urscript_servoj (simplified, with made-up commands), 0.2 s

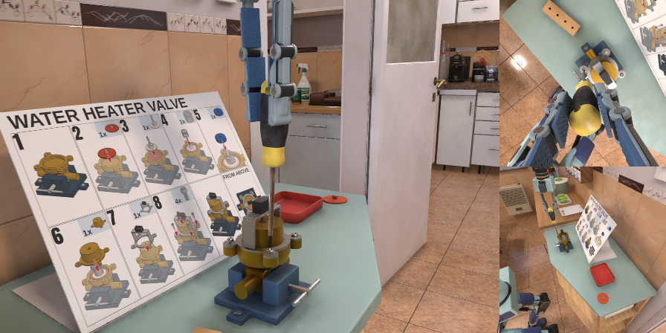R joints -9 20 32 78 -10 85 -19, 443 266 1112, 0 0 -100, 87 -50 0, 33. Torso joints 284. Base. Camera 239 718 1157, 44 -87 -23, -90 -44 -3
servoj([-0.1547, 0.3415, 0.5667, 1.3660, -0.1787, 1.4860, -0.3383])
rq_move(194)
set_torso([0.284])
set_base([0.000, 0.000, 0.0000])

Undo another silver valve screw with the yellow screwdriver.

servoj([-0.2166, 0.3299, 0.4765, 1.3629, -0.1471, 1.4834, 0.1412])
rq_move(212)
